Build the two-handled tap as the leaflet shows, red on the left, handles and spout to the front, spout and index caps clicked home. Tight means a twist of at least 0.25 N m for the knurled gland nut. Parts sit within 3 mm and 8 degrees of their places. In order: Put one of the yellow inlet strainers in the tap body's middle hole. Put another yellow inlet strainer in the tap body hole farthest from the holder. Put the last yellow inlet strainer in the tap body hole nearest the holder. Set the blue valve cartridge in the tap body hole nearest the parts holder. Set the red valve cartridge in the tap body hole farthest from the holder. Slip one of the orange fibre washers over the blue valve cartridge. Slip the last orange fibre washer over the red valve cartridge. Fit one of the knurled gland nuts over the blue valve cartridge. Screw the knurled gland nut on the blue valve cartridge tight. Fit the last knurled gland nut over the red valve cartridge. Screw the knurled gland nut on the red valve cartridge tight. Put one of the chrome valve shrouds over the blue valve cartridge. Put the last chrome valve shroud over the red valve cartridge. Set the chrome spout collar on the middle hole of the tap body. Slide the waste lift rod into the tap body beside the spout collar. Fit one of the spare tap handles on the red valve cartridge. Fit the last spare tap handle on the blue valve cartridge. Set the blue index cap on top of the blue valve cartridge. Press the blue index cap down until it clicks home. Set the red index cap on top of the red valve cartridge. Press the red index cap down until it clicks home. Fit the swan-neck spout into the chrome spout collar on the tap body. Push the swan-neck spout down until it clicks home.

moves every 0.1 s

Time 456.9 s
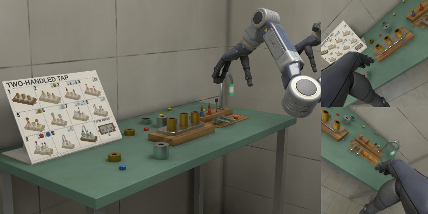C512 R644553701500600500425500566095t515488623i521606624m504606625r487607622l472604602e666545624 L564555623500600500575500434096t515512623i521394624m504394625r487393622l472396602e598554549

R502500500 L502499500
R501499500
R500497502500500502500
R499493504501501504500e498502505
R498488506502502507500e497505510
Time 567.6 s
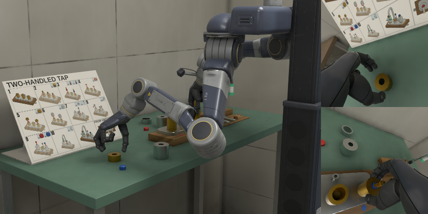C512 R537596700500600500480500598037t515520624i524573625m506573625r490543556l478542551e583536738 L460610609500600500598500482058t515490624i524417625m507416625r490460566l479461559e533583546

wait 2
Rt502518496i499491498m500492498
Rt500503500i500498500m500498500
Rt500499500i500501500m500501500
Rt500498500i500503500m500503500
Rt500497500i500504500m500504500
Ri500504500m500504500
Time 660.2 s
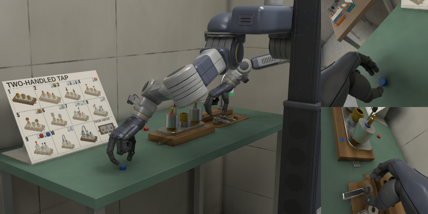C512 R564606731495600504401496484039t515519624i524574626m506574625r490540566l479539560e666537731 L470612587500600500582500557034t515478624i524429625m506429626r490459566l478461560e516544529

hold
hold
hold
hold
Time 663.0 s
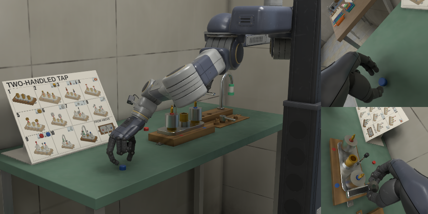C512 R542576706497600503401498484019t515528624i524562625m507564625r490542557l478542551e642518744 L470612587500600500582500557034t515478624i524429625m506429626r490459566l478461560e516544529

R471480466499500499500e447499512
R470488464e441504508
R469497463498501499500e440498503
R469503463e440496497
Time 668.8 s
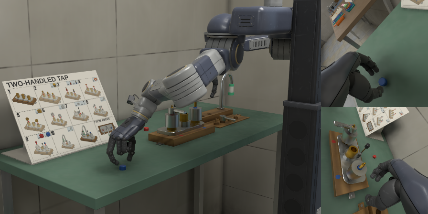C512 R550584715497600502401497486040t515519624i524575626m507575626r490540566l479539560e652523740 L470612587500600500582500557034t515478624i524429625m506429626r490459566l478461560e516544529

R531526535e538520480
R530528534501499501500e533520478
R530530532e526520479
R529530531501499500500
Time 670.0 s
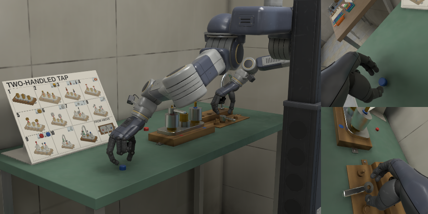C512 R572606740496600504401497484040t515519624i524575626m507575626r490540566l479539560e672540724 L470612587500600500582500557034t515478624i524429625m506429626r490459566l478461560e516544529

R500500500
R500505499501499501500
R499510499t500504500i500495500m500495500e500506499
R499512499501500501500t500505500i500494500m500494500e499505500
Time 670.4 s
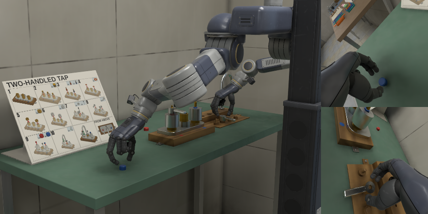C512 R572609740495600505401496483036t515521624i524572626m507572626r490540566l479539560e672542724 L470612587500600500582500557034t515478624i524429625m506429626r490459566l478461560e516544529

R500511499i500494500e499505500
R501506499t500504500i500494500m500494500e500504499
Rt500504500i500494500m500494500e499501500
Rt500504500i500494500m500494500
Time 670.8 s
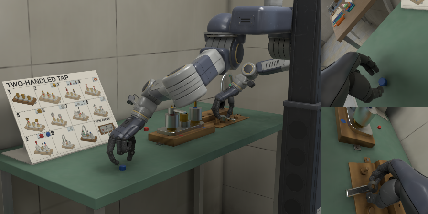C512 R572612740495600505401495483024t515525624i524565626m507565626r490540566l479539560e672543724 L470612587500600500582500557034t515478624i524429625m506429626r490459566l478461560e516544529

Rt500501500i500494500m500494500
Rt500505499i500496499m500497499
Rt501515496i499493497m499493496r500500498l500500498
R501500500t502525492i498489495m499489494r500500497
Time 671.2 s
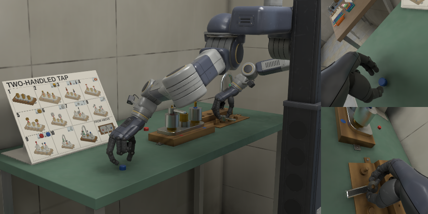C512 R572612740495600505402496483021t515527624i524563625m506563625r490540565l479539559e672543724 L470612587500600500582500557034t515478624i524429625m506429626r490459566l478461560e516544529

Rt503526491m499488494l500500497
Ri498488496r500500497
Rm500488495r500500497l501501498
R500499500t502524492r500500497l501501498
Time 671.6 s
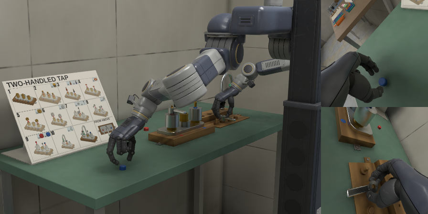C512 R572612740495600505401496483020t516528624i524562625m506563625r490540562l479540556e672543724 L470612587500600500582500557034t515478624i524429625m506429626r490459566l478461560e516544529

Rr500500497l501501498
Rr500500497l500500498
R500499500
Rr500501497l500500498
hold
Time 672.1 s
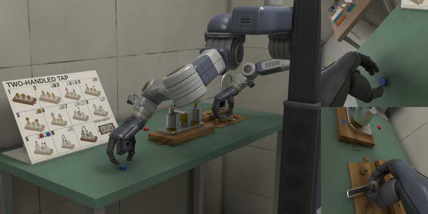C512 R571612740495600505401496483020t515528624i524562625m507563625r490540558l479540553e671543724 L470612587500600500582500557034t515478624i524429625m506429626r490459566l478461560e516544529

R500492499
R500479498r499501499l500501499
R494470492
R484468481499500500500e491476513
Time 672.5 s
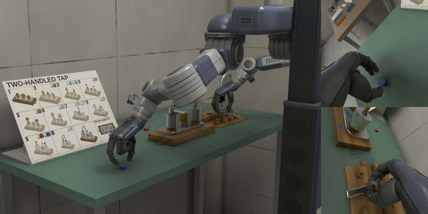C512 R570604739495600505401495483020t515528624i524562625m507563625r490541557l478541552e672539725 L470612587500600500582500557034t515478624i524429625m506429626r490459566l478461560e516544529

R476469471499500499500r500502499l500501499
R472470466499500498500
R471472465
R471473465499501499500e467478522
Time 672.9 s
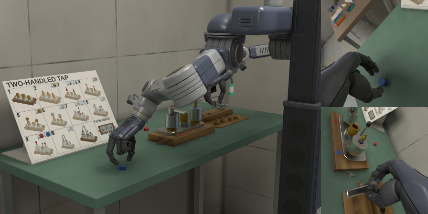C512 R558591725497600504401497483020t515528624i524562625m507563625r490543556l478542551e662528735 L470612587500600500582500557034t515478624i524429625m506429626r490459566l478461560e516544529

R471473465498501499500e462477522
R471473464498500499500e459479520
R471474465498500499500e455480517
R471476465
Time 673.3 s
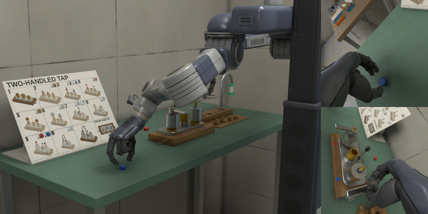C512 R545580709499600502401499484020t515528624i524562625m507563625r490543556l478542551e643518743 L470612587500600500582500557034t515478624i524429625m506429626r490459566l478461560e516544529

R475484470499501499500e458499512
R485502480e470514508
R493511490e485513505
hold
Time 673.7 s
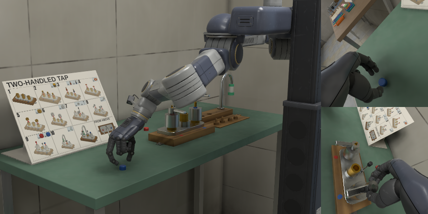C512 R537578700500600501401500484020t515528624i524562625m507563625r490543556l478542551e629520747 L469612586500600500582500557034t515478624i524429625m506429626r490459566l478461560e516544529

hold
hold
hold
R500501500
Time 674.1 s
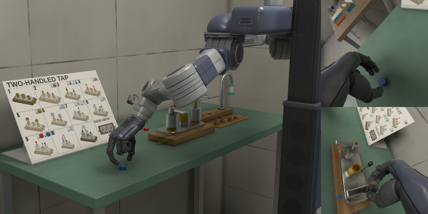C512 R537579700500600501401500484020t515528624i524562625m507563625r490543556l478542551e629520747 L470612586500600500582500557034t515478624i524429625m506429626r490459566l478461560e516544529

R500503500500501500500
R501504499500502500500
R501505499500503500500
R500505500
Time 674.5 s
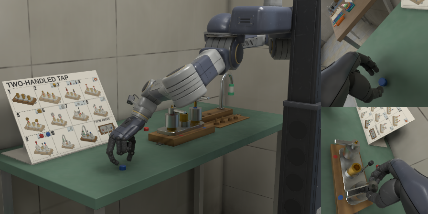C512 R537581700500600501401500487020t515528624i524562625m507563625r490543556l478542551e628521747 L470612587500600500582500557034t515478624i524429625m506429626r490459566l478461560e516544529

R500504500501502499500
R501504500
R501505499
R501505499
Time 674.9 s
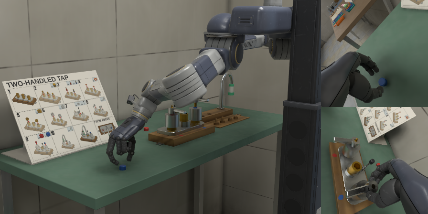C512 R537583700501600501401501489020t515528624i524562625m507563625r490543556l478542551e626522747 L470612587500600500582500557034t515478624i524429625m506429626r490459566l478461560e516544529

R501504500
R501504500
R501505500t503525492
R501505500
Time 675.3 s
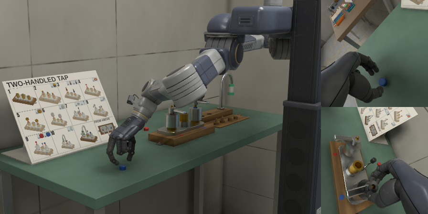C512 R537585700501600501401501489020t515528624i524562625m507563625r490543556l478542551e626524747 L470612587500600500582500557034t515478624i524429625m506429626r490459566l478461560e516544529

R501504500
R501504500
R501505499
R501504499e498499500
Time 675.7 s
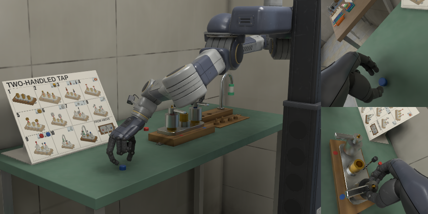C512 R537587700501600501401501489020t515528624i524562625m507563625r490543556l478542551e626525747 L470612587500600500582500557034t515478624i524429625m506429626r490459566l478461560e516544529

hold
hold
Rt502519494i498491497m499491496 L502505502
Rt501507498i499497499m500497499 L502511504t500497500i500504500m500505499
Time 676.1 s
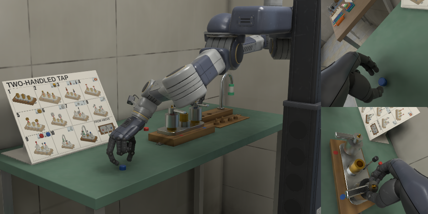C512 R537588700501600501401501489020t515528624i524562625m507563625r490543556l478542551e626524747 L470613587500600500582500557034t515478624i524429625m506429626r490459566l478461560e515544529

Rt500499500i500501500m500501500 L501512503t500496500i500505500m500506499
Rt500498500i500502500m500502500 L501510500
Rt500497500i500503500m500503500 L501506500500501500500t500497500i500505500m500505500
R501500500t500497500i500504500m500504500 Lt500497500i500505500m500504500
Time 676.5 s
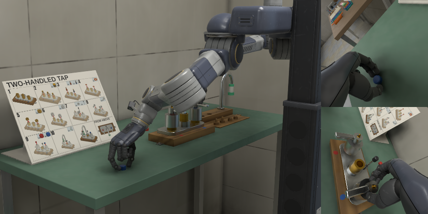C512 R537588700501600501401501489024t515525624i524564625m507565625r490543556l478542551e626524747 L470617588500600500582500557026t515474624i524433625m506434625r490459566l478461560e515547530

Rt500497500i500505500m500505500r500498504l501498502 Lt500497500i500505500m500504500
R501498500t500499500i500504500r500499504l500499503 Lt500497500i500505500m500504500
R501490499r500498507l501498506 Lt500496500i500505500m500504500
R501481499l500499503 Lt500499500i500505500m500504500
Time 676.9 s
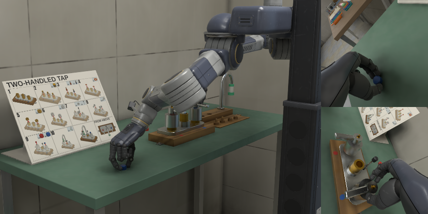C512 R537586700501600501401501489032t515523624i524569625m507570625r490541560l478541554e626524747 L470617588500600500583500556017t515472624i524440626m506439625r490459566l478461560e515547530

R501479500r500500504 Li500501500m500501500
R501481500r500500502l500499503 Lt501491497i499503498m500503498r500500499l501500499
R501488500r500500502l501499503 Lt502482495i498506497m499506497r500500497l501500497
Rr500500502 Lt502478493i498509497m499509496
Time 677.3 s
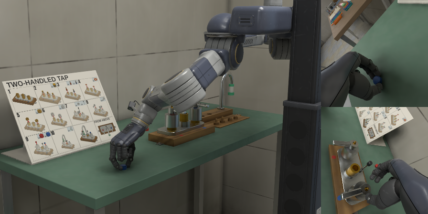C512 R537579700501600501401501489032t515523624i524570625m507570625r490541564l479539558e627519747 L470617588500600500583500556015t516470624i524441625m506440625r490459565l479461559e515547530

Rt500501500r500500502l500500502 Li498510497r500500497
Li498511497m500510496r500500497l501500498
Li498511496l501500498
Lr500500497l500500498
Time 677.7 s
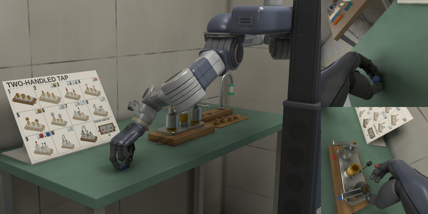C512 R537579700501600501401501489031t515523624i524570625m507570625r490541566l478539560e627519747 L470617588500600500583500556013t516469624i523441626m506441625r490460561l479461556e515547530

R506500504500503500500 L501493501t501481494r500500497l500500498
R514502513500507500500e519497497 L501480505500502501500
R523504522500511501500e534500494 L501474518500507501500r500499497l500499498
R531505529500514501500e545502489 L501477536500513500500e472493516
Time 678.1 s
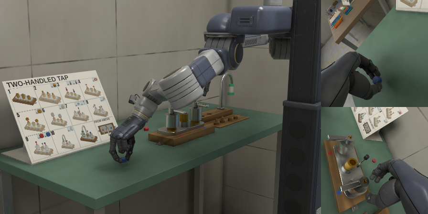C512 R542580705501600501400501499031t515524624i524570625m507570625r490541566l478539560e635519746 L470611591500600500585500552013t515469624i523441625m506441625r491460558l479460553e513545531

R534506534499517500500e549503485 L501482548500518500500e464495525
R535507536499518500500e547503480 L502485552500520500500r499499499l500499498
R535507535500517500500e546502477 L503485552500520500500
R535506534501517500500e542502475 L504485551500520500500
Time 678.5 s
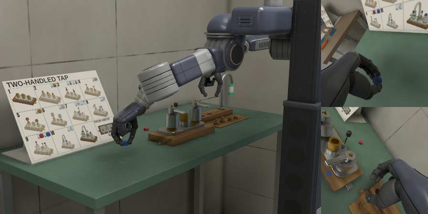C512 R557583721501600500403501525031t515524624i524570625m507570625r490541566l478539560e657521737 L470603614500600500597500525013t515469624i523442625m506441625r490458557l478459551e497543543

R535506534500517500500e536502474 L505485551500521500500r500499499
R535507534500517500500e534503473 L507485551501521500500
R534507534500517500500e530503474 L509485550501521500500
R534506533500517500500e524502475 L511485550500521500500
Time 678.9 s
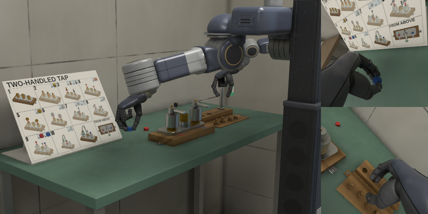C512 R572586736500600500413500550031t515524624i524570625m507570625r490541566l478539560e673522725 L473597637500600500600500493013t515469624i523442625m506441625r490457556l478459551e485541558

R530505530501515500500e519502479 L514484549500522500500
R523505523500512500500e511502486 L518484547501523500500
R514502513500508500500 L523484545501523500500
R506500505 L528484542501522500500
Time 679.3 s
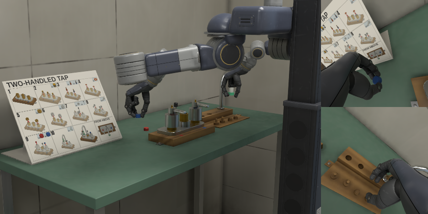C512 R582588747500600500424500565031t515524624i524570625m507570625r490541566l478539560e679523718 L481590659500600499591500459013t515469624i523442625m506441625r490457556l478459551e478537573

L533484538501522500500t500481494l500499500e492492533
L536485536500522500500e493490534
L539486534500522500500e495492535
L541486531501522499500e499495535
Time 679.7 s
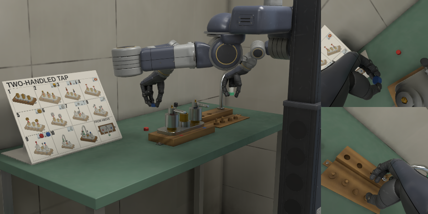C512 R582588747500600500424500565031t515524624i524570625m507570625r490541566l478539560e679523718 L496583675500600499572500431013t514469624i523442625m506441625r490457556l478458551e475534589

L543486529501521499500e500494535
L544487527500521500500e501493536
L545487526500520500500e503494537
L545487525501520500500e507494538
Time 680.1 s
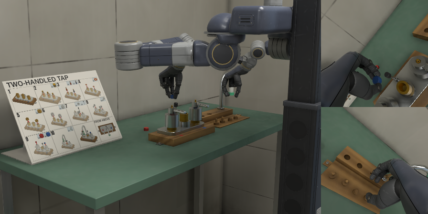C512 R582588747500600500424500565031t515524624i524570625m507570625r490541566l478539560e679522718 L516577689500600499547499412013t514469624i523442625m506441625r490457556l478458551e476530606

L546490524501520500500e508496536
L546493523500519499500e510498536
L538503517500516499500e510503528
L522516509501510500500e506510514
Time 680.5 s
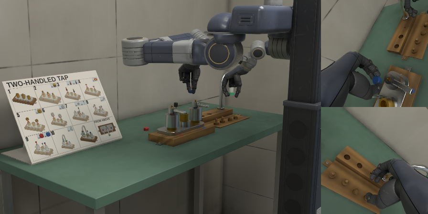C512 R582588748500600500424500565031t515524624i524570625m507570625r490541566l478539560e679522718 L535575699500600499520499402013t514469624i523442625m506441625r490457556l478458551e480529622

R500499498 L509518503501504500500
Lt502480493i499509497
L500501498
hold
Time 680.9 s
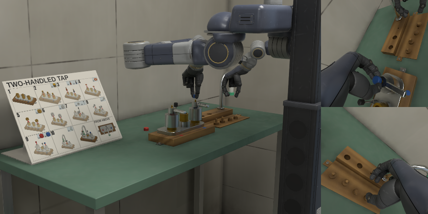C512 R582588747500600500424500565031t515524624i524570625m507570625r490541566l478539560e679522718 L537580700500600500516500401013t514469624i524442625m506440625r490457556l478458551e481532623

hold
hold
hold
R500499498 L498499497
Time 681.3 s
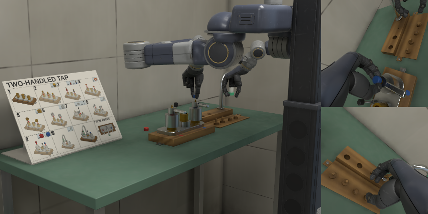C512 R582588747500600500424500565031t515524624i524570625m507570625r490541566l478539560e679522718 L537580700500600500516500401013t514469624i524442625m506440625r490457556l478458551e481532623

hold
R500499498
hold
hold
L501501499t503481494m499511495
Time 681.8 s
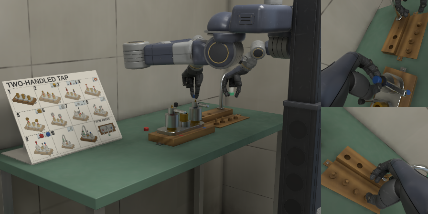C512 R582588747500600500424500565031t515524624i524570625m507570625r490541566l478539560e679522718 L537580700500600500516500401013t514469624i524442625m506440625r490457556l478458551e480532623

L501503500501500501500
L501504500
L501505499501500501500
L500505499
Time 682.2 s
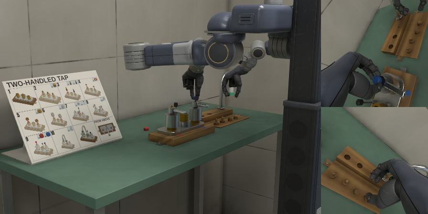C512 R582588747500600500424500565031t515524624i524570625m507570625r490541566l478539560e679522718 L537582700498600501516501401012t516469624i524442625m505441625r490457556l478458551e481533623

L500505498
L500504498
hold
hold
hold
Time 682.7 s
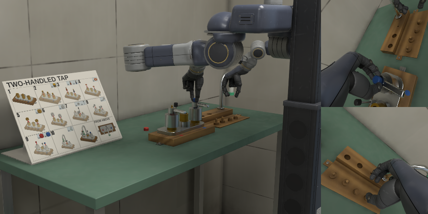C512 R582588747500600500424500565031t515524624i524570625m507570625r490541566l478539560e679522718 L537584700498600501516501401012t516469624i524442625m505441625r490457556l478458551e481534623

Lt500490497i499505498m500505498
Lt501500500i500501500m500501500
Lt500501500i500498500m500499500
Lt500502500i500497500m500497500
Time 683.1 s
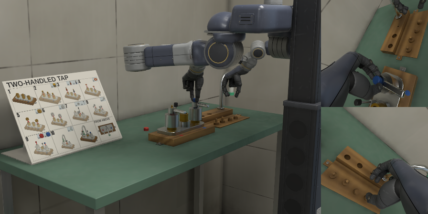C512 R582588747500600500424500565031t515524624i524570625m507570625r490541566l478539560e679522718 L537584700498600501516501401015t516471624i524441626m505440626r490457556l478458551e481534623

Lt500503500i500496500m500496500
Lt499505500i500492500m500493500r500501502l500501501
Lr500503503l501503503
Lt499501500m501496500r500502506l500501504
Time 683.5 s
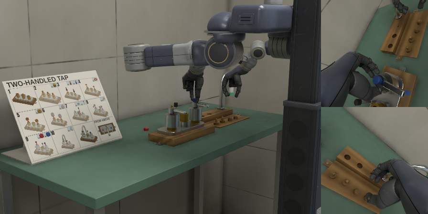C512 R582588747500600500424500565031t515524624i524570625m507570625r490541566l478539560e679522718 L537584700498600501516501401027t515475624i524433625m505433625r490459557l478459552e481534623

Lr500501504l501502504
Lt500499500r500500503l501501506
L500495499r500500502
L500487499499500499500r500500502
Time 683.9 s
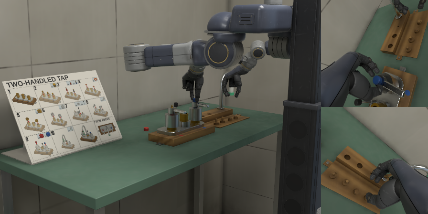C512 R582588747500600500424500565031t515524624i524570625m507570625r490541566l478539560e679522718 L537583700498600501516501401028t515475624i524432625m506432625r490460562l479461558e481534623

L499485504r500500502
L497491512500500499500r500500502
L497498514r500500502e503498507
L498504509r500500502e502498505
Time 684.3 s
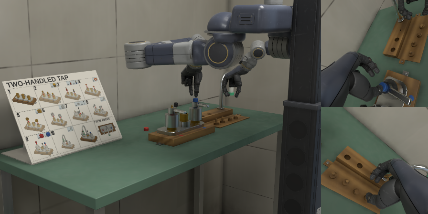C512 R582588747500600500424500565031t515524624i524570625m507570625r490541566l478539560e679522718 L536579705500600500516500401028t515475624i524432625m506432625r490460565l479461559e482532625

L499507504e501502502
L499507500500500500500
L500508498
L500511498
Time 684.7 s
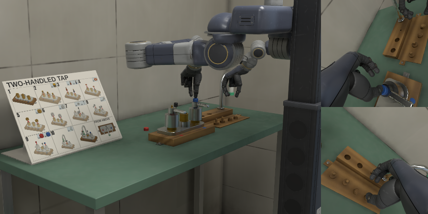C512 R583588747500600500424500565031t515524624i524570625m507570625r490541566l478539560e679522718 L536581706500600500516500401028t515475624i524432625m506432625r490460566l479461559e482532626

L499512499
L498512499
Lt501500501
hold
